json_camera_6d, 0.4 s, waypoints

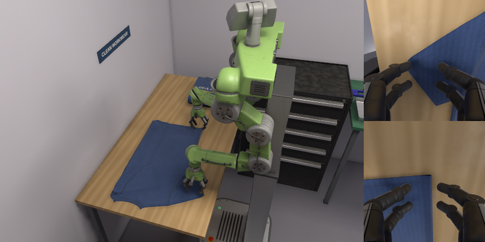R 116 32 1989, 12 78 61, 94 11 -32, 43, tips 18 -29 147, 18 30 147, -18 30 147, -18 -30 147. L 72 351 1597, 4 77 64, -95 -17 27, 43, tips 18 30 147, 18 -29 147, -18 -29 146, -18 30 146. Base. Camera 1344, -4 -77 -63
{"right": {"position": [0.116, 0.032, 1.989], "rotation": [0.317, -0.614, 0.723, 0.941, 0.106, -0.321], "gripper": 0.043, "thumb": [0.018, -0.029, 0.147], "index": [0.018, 0.030, 0.147], "middle": [-0.018, 0.030, 0.147], "ring": [-0.018, -0.030, 0.147]}, "left": {"position": [0.072, 0.351, 1.597], "rotation": [-0.317, 0.615, -0.722, -0.947, -0.170, 0.271], "gripper": 0.043, "thumb": [0.018, 0.030, 0.147], "index": [0.018, -0.029, 0.147], "middle": [-0.018, -0.029, 0.146], "ring": [-0.018, 0.030, 0.146]}, "base": [0.000, 0.000, 0.000]}

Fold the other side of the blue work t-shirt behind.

{"right": {"position": [0.104, 0.055, 2.012], "rotation": [0.312, -0.611, 0.728, 0.949, 0.163, -0.270], "gripper": 0.043, "thumb": [0.018, -0.030, 0.147], "index": [0.018, 0.030, 0.147], "middle": [-0.018, 0.030, 0.147], "ring": [-0.018, -0.030, 0.147]}, "left": {"position": [0.070, 0.379, 1.625], "rotation": [-0.317, 0.615, -0.722, -0.947, -0.169, 0.272], "gripper": 0.044, "thumb": [0.018, 0.030, 0.147], "index": [0.018, -0.030, 0.147], "middle": [-0.018, -0.030, 0.146], "ring": [-0.018, 0.029, 0.146]}, "base": [0.000, 0.000, 0.000]}
